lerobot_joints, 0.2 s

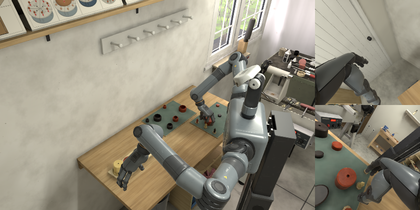R joints -27 114 -14 121 122 -71 -146, 227 -451 952, 1 0 -100, -89 45 -1, 68, tips 17 5 123, 27 89 125, 6 89 124, -13 40 66. L joints 76 96 -59 112 -108 97 -92, 507 340 1230, 0 -1 -100, -56 -83 1, 96, tips 17 13 122, 29 -106 123, 6 -107 125, -18 -107 121. Torso joints 773. Camera 237 1042 2169, 18 -78 -60, -97 -24 2
{"right_j1.pos": -26.9, "right_j2.pos": 114.3, "right_j3.pos": -13.8, "right_j4.pos": 120.8, "right_j5.pos": 121.8, "right_j6.pos": -70.7, "right_j7.pos": -146.0, "right_grip.pos": 70, "right_thumb_x.pos": 17.0, "right_thumb_y.pos": 4.7, "right_thumb_z.pos": 123.2, "right_index_x.pos": 27.4, "right_index_y.pos": 88.7, "right_index_z.pos": 124.9, "right_middle_x.pos": 5.6, "right_middle_y.pos": 88.9, "right_middle_z.pos": 124.5, "right_ring_x.pos": -13.1, "right_ring_y.pos": 39.9, "right_ring_z.pos": 66.4, "left_j1.pos": 76.0, "left_j2.pos": 95.7, "left_j3.pos": -58.5, "left_j4.pos": 112.5, "left_j5.pos": -108.4, "left_j6.pos": 97.4, "left_j7.pos": -91.8, "left_grip.pos": 100, "left_thumb_x.pos": 16.9, "left_thumb_y.pos": 12.6, "left_thumb_z.pos": 122.0, "left_index_x.pos": 29.1, "left_index_y.pos": -106.0, "left_index_z.pos": 123.5, "left_middle_x.pos": 5.6, "left_middle_y.pos": -106.9, "left_middle_z.pos": 124.6, "left_ring_x.pos": -18.0, "left_ring_y.pos": -107.0, "left_ring_z.pos": 121.0, "t1.pos": 773.0}

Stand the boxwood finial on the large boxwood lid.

{"right_j1.pos": -26.9, "right_j2.pos": 108.7, "right_j3.pos": -12.8, "right_j4.pos": 119.9, "right_j5.pos": 117.2, "right_j6.pos": -74.2, "right_j7.pos": -143.7, "right_grip.pos": 47, "right_thumb_x.pos": 17.0, "right_thumb_y.pos": 18.7, "right_thumb_z.pos": 123.2, "right_index_x.pos": 26.4, "right_index_y.pos": 77.7, "right_index_z.pos": 124.9, "right_middle_x.pos": 5.6, "right_middle_y.pos": 76.9, "right_middle_z.pos": 124.5, "right_ring_x.pos": -13.2, "right_ring_y.pos": 39.9, "right_ring_z.pos": 66.5, "left_j1.pos": 75.9, "left_j2.pos": 95.7, "left_j3.pos": -58.5, "left_j4.pos": 112.5, "left_j5.pos": -108.4, "left_j6.pos": 97.3, "left_j7.pos": -91.9, "left_grip.pos": 100, "left_thumb_x.pos": 16.8, "left_thumb_y.pos": 12.6, "left_thumb_z.pos": 122.0, "left_index_x.pos": 29.1, "left_index_y.pos": -106.0, "left_index_z.pos": 123.5, "left_middle_x.pos": 5.6, "left_middle_y.pos": -106.9, "left_middle_z.pos": 124.6, "left_ring_x.pos": -18.0, "left_ring_y.pos": -107.0, "left_ring_z.pos": 121.0, "t1.pos": 773.0}
